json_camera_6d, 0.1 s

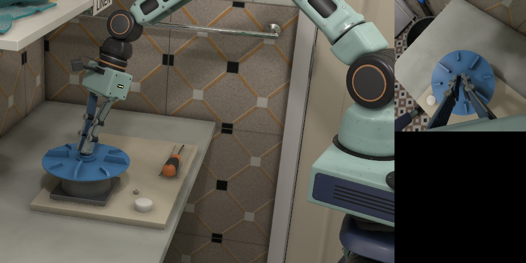R -253 28 1495, -33 94 10, -70 -32 64, 8. Base. Camera 752, 7 -92 -38
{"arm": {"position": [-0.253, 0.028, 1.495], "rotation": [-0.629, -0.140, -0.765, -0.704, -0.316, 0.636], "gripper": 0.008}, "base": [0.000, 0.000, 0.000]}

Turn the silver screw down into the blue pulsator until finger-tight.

{"arm": {"position": [-0.253, 0.029, 1.495], "rotation": [-0.711, -0.181, -0.680, -0.602, -0.344, 0.721], "gripper": 0.000}, "base": [0.000, 0.000, 0.000]}
